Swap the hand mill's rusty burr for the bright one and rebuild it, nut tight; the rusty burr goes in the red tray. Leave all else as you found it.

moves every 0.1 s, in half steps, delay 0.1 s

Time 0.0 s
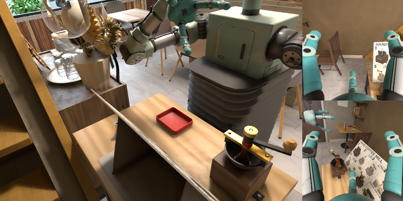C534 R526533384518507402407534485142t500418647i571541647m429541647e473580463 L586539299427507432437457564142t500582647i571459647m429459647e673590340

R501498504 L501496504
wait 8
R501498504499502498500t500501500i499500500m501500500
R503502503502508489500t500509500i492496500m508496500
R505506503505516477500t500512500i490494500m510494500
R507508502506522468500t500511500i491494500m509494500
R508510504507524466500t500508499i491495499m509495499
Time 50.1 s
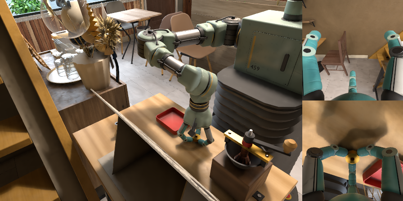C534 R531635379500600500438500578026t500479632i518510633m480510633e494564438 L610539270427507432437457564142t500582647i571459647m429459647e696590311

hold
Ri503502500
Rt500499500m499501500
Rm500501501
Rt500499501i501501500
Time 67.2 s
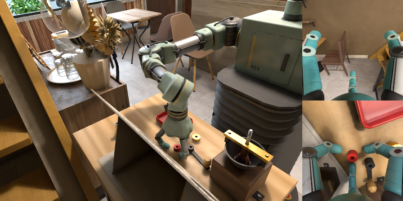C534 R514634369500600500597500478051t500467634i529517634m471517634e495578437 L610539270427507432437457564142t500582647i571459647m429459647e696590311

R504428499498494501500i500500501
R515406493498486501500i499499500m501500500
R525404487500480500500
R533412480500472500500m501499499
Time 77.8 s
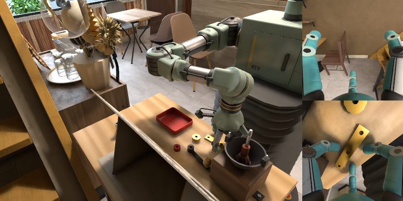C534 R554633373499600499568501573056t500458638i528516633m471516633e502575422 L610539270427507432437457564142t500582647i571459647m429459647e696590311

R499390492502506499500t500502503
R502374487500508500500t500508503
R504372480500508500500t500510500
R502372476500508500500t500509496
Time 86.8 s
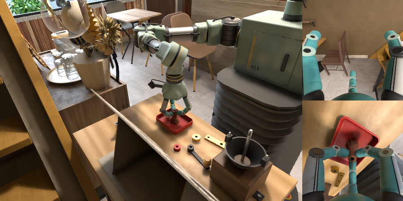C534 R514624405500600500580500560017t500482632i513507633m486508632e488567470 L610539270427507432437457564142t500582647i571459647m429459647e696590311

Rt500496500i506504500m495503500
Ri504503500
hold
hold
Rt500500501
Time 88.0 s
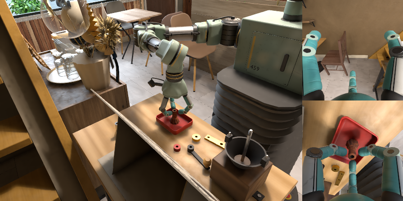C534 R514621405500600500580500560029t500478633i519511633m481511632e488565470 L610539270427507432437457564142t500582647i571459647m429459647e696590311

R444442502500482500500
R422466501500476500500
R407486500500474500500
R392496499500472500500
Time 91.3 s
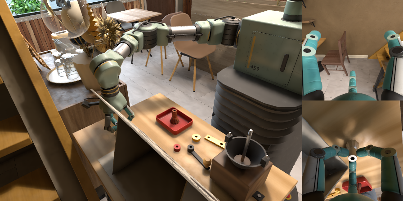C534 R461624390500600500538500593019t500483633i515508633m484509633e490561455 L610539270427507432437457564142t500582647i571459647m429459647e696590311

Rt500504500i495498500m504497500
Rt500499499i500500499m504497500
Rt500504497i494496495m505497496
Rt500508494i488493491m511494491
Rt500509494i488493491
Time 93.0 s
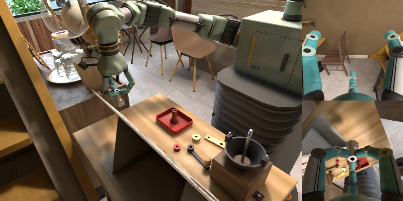C534 R467589392500600500548500587012t500486632i512506632m488507632e493540458 L610539270427507432437457564142t500582647i571459647m429459647e696590311

R608462438499516498500e513486451
R610472433499514498500e515490444
R611474435499514498500e519488439
R613474434500514500500
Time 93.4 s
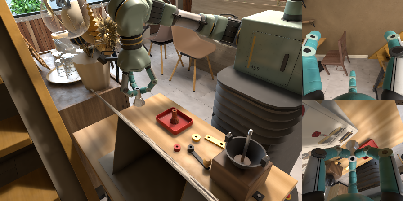C534 R486583380500600500557500582012t500486632i512506632m488507632e496536451 L610539270427507432437457564142t500582647i571459647m429459647e696590311

R611474435500514500500
R610472433500514500500
R611472435499514498500
R611472435499514498500
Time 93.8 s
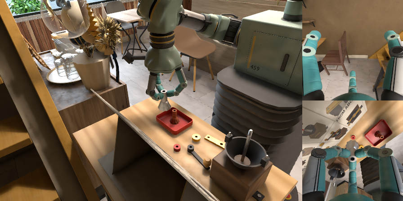C534 R506579368500600500564500577012t500486632i512506632m488507632e501534439 L610539270427507432437457564142t500582647i571459647m429459647e696590311

R611472435499514498500
R610474433500514500500
R610474433498514501500
R611474435498514501500
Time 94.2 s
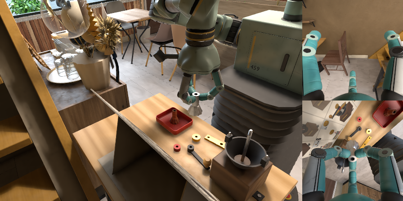C534 R526574355500600500570499571012t500486632i512506632m488507632e509530424 L610539270427507432437457564142t500582647i571459647m429459647e696590311

R609472436500514500500e578492419
R602474440500516500500
R591480446500516500500
R571500461497512499500
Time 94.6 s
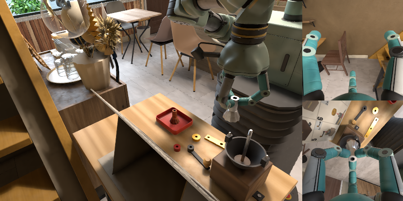C534 R545570343500600501577500564012t500486632i512506632m488507632e523528410 L610539270427507432437457564142t500582647i571459647m429459647e696590311

R550518474497508499500
R526520489
hold
R503500501
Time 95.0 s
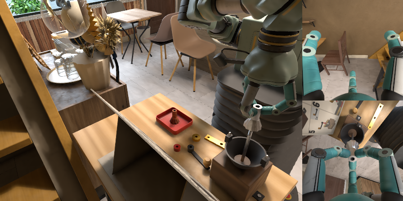C534 R554573338500600500580500560012t500486632i512506632m488507632e530530403 L610539270427507432437457564142t500582647i571459647m429459647e696590311

hold
hold
R501508504
R501518504
R499522504
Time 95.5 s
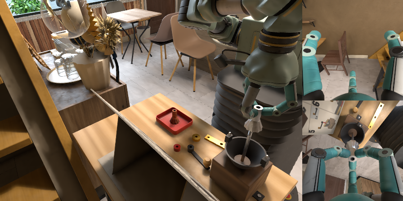C534 R554573338500600500580500560012t500486632i512506632m488507632e530530403 L610539270427507432437457564142t500582647i571459647m429459647e696590311

R499518504
hold
R501502504
hold
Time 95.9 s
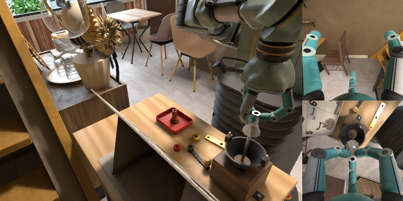C534 R554577338500600500580500560012t500486632i512506632m488507632e528533403 L610539270427507432437457564142t500582647i571459647m429459647e696590311

hold
hold
R501522504
R501546504
R501564504
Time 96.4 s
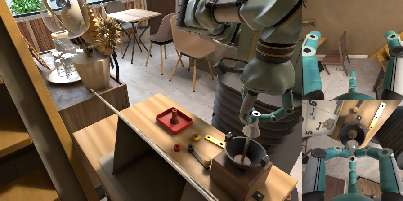C534 R554578338500600500580500560012t500486632i512506632m488507632e528534403 L610539270427507432437457564142t500582647i571459647m429459647e696590311

R501566502
R501566502
R501566504
R501564504
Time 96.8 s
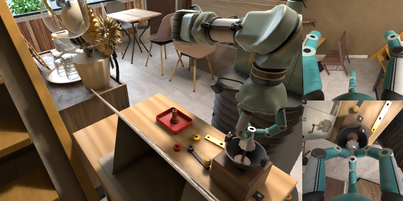C534 R554590338500600500580500560012t500486632i512506632m488507632e524542402 L610539270427507432437457564142t500582647i571459647m429459647e696590311

R501560504
R501546502
R501532504e496532495
Re500522494
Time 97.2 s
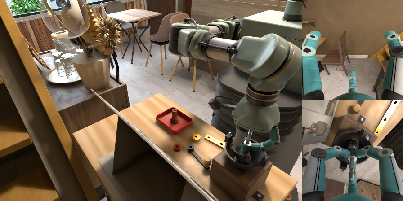C534 R554601338500600500580500560012t500486632i512506632m488507632e522550401 L610539270427507432437457564142t500582647i571459647m429459647e696590311

R501504504t500510493m515491487
hold
hold
R501500502t500508495i488494492m512493491
Rt500503498i496498497m504498497
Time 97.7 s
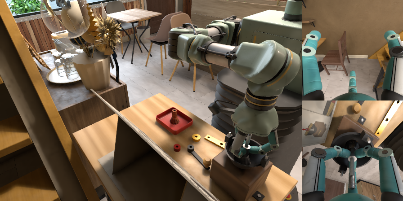C534 R554604338500600500580500560013t500486632i512506632m488507632e521552401 L610539270427507432437457564142t500582647i571459647m429459647e696590311

Rt500499500i501500500m499500500
Rt500498500i502501500m498501500
R501498502t500496500i503502500m497502500
Rt500496500i503502500m496502500
Rt500488501i511507500m490506500
Rt500487500i512508500m488507500
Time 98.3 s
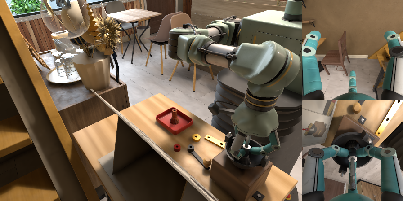C534 R554604338500600500580500560021t500481632i516508632m484509632e522552401 L610539270427507432437457564142t500582647i571459647m429459647e696590311

Ri510506500
Rt500495500
hold
hold
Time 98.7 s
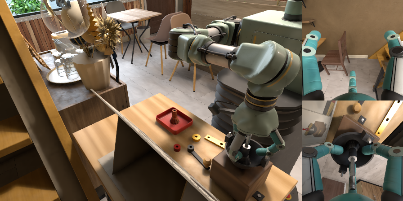C534 R554604338500600500580500560046t500469633i527515632m473515632e522552401 L610539270427507432437457564142t500582647i571459647m429459647e696590311

Rm500500501
R501496504
R501490504
R501466504
R501440504
R501422504
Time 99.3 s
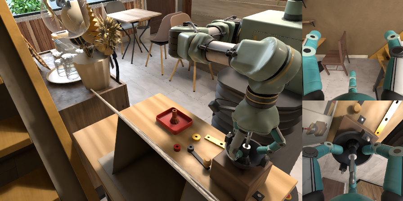C534 R554601338500600500580500560047t500469633i527515632m473515633e522551401 L610539270427507432437457564142t500582647i571459647m429459647e696590311

R501414504
R501410508
R501414521500498500500
R498438558500494500500
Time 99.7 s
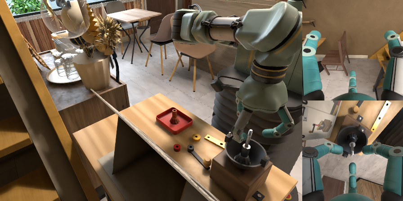C534 R554586339500600500580500560047t500469633i527515632m473515633e524541402 L610539270427507432437457564142t500582647i571459647m429459647e696590311

R498470594500492500500
R496514613500492500500
R497550609502490499500
R498584589502490499500e439574538
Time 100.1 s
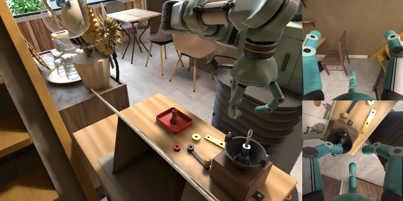C534 R553582354500600499577501564047t500469633i527515632m473515633e517536411 L610539270427507432437457564142t500582647i571459647m429459647e696590311

R502604569502490499500e450590526
R502614556500492500500
R500616551500492500500
R500618549500490500500
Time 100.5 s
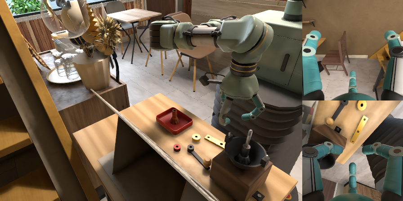C534 R553601366500600499573500568047t500469633i527515632m473515633e507550417 L610539270427507432437457564142t500582647i571459647m429459647e696590311

R500616544502490499500
R500600532502492499500
R500578519
R501546508
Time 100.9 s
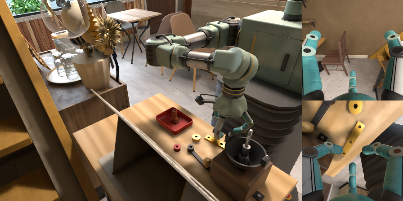C534 R553621372500600500569500572047t500469633i527515632m473515633e503565421 L610539270427507432437457564142t500582647i571459647m429459647e696590311

hold
hold
hold
R501518502
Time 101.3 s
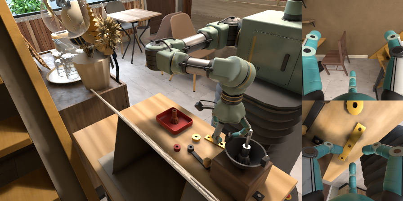C534 R553625373500600500569500572047t500469633i527515632m473515633e502569421 L610539270427507432437457564142t500582647i571459647m429459647e696590311

R501538502
R501546504
R501538502
R501528502
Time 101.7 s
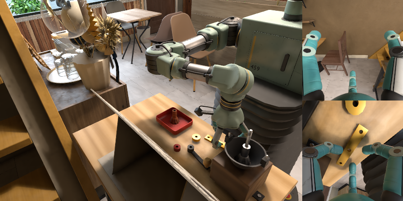C534 R553631373500600500569499572047t500469633i527515632m473515633e502573421 L610539270427507432437457564142t500582647i571459647m429459647e696590311

R501520502
hold
R501504504
hold
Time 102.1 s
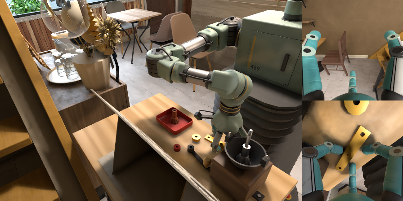C534 R553635373500600500569500572046t500469633i527515632m473515633e503576422 L610539270427507432437457564142t500582647i571459647m429459647e696590311

hold
Rt500504500i496498500m504498500
hold
Ri496498500m504498500
Rt500505500i496498500m504498500
Rt500505500i496498500m504498500
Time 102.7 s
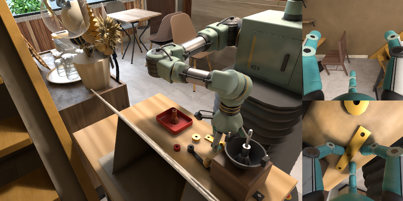C534 R553635373500600500569500572038t500472632i523513632m477513632e502576422 L610539270427507432437457564142t500582647i571459647m429459647e696590311

Rt500499500i496498500m504498500
Ri496498500m504498500
Rt500497500i496498500m504498500
Ri496498500m504498500
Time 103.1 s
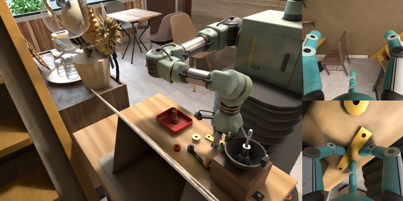C534 R553635373500600500569500572031t500473632i519511632m481511632e502576422 L610539270427507432437457564142t500582647i571459647m429459647e696590311

Ri496498500m504498500
Ri496498500m504497500
Ri496497501
Ri501500500m504497500
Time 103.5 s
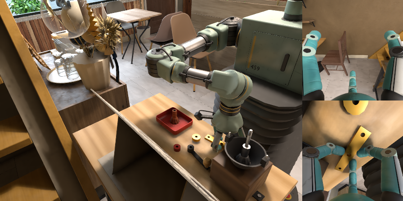C534 R553635373500600500569500572026t500473632i515509632m485509632e503576422 L610539270427507432437457564142t500582647i571459647m429459647e696590311

Rm504497500
Rt500505499i497498498m503498498
Rt500509497i492495495m505496495
Rt500511496i489493493m508494493
hold
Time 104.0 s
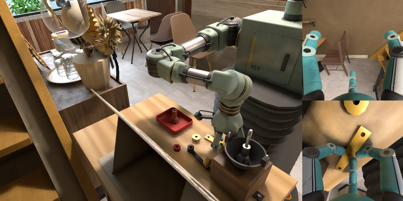C534 R553635373500600500569500572020t500474632i511508631m489508631e503576422 L610539270427507432437457564142t500582647i571459647m429459647e696590311

Rt500510496i494493496m507492495
Ri496493497m505492496
Rm504492496
hold
Ri498492497m503492496
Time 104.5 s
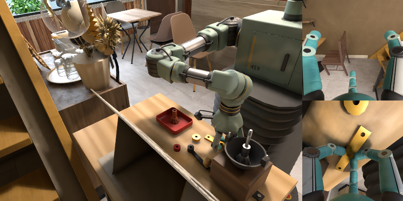C534 R553635373500600500569500572016t500475632i508508630m492508631e503576422 L610539270427507432437457564142t500582647i571459647m429459647e696590311

hold
R501494502
R501486502t500511495m502491496
R501464502
R501438502e497468499
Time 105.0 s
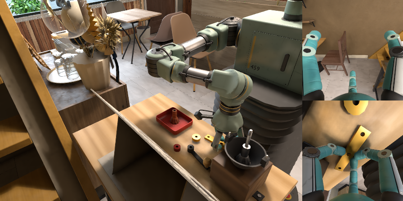C534 R553634373500600500569499572016t500474633i508508631m492508631e502576422 L610539270427507432437457564142t500582647i571459647m429459647e696590311

R501410502498502501500
R501388502t500511494i499491497
R501374502500504500500
R501370502500504500500i500491497m501490496
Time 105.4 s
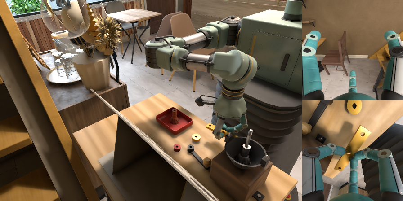C534 R553618373500600500570500572016t500474633i508508631m492508631e502567421 L610539270427507432437457564142t500582647i571459647m429459647e696590311

R501368502500504500500
R501368504500504500500
R501368504500504500500
R501370504500504500500
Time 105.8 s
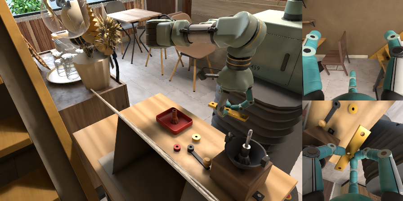C534 R553595373500600500572500570016t500474633i508508631m492508631e504550422 L610539270427507432437457564142t500582647i571459647m429459647e696590311

R501370502500504500500
R501370502500506500500i501491497m500490497e532412513
R501372491500506500500
R504378475500506500500
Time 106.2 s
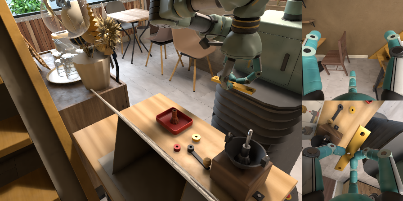C534 R553572373500600500574500567016t500474633i508508631m492508631e508533424 L610539270427507432437457564142t500582647i571459647m429459647e696590311

R505396447500506500500
R510424416
R510460393500504500500
R511492382498504501500
